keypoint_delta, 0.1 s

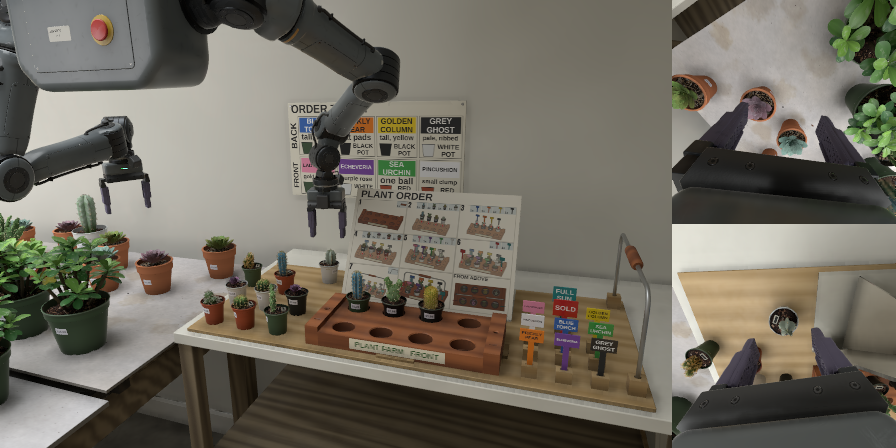R -35 412 1373, 1 100 0, 97 -1 -22, 73. L -583 325 1395, 0 100 0, -84 0 -55, 94. Base. Camera 567, -1 27 96, 100 3 0

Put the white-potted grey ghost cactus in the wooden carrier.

R500504500 L500500500 B500500500
